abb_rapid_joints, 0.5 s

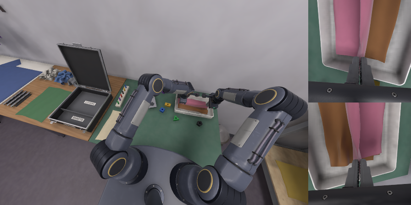R joints 12 52 -1 80 -28 29 -84, 617 -297 871, 30 1 -96, 95 3 30, 3. L joints -23 75 9 61 -49 48 -31, 609 -81 870, 29 1 -96, -96 -3 -29, 2. Torso joints 572. Base. Head 14 54. Camera 45 16 1576, 56 14 -81, 24 -97 0
T_ROB_R: MoveAbsJ [11.5,52.2,-1.0,79.7,-28.4,29.5,-84.4], vmax, fine, tool0;
T_ROB_R: g_MoveTo 2.7;
T_ROB_L: MoveAbsJ [-23.2,74.9,9.1,61.0,-49.2,48.0,-30.9], vmax, fine, tool0;
T_ROB_L: g_MoveTo 2.4;
Set_torso [572.4];
Set_base [0.0,0.0,0.0];
Set_head [13.9,54.3];

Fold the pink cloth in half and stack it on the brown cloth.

T_ROB_R: MoveAbsJ [11.7,52.5,-3.2,85.3,-29.8,23.2,-82.6], vmax, fine, tool0;
T_ROB_R: g_MoveTo 4.3;
T_ROB_L: MoveAbsJ [-24.6,75.1,6.6,67.0,-51.0,42.9,-25.3], vmax, fine, tool0;
T_ROB_L: g_MoveTo 0.0;
Set_base [0.1,0.0,0.0];
Set_head [14.0,54.2];
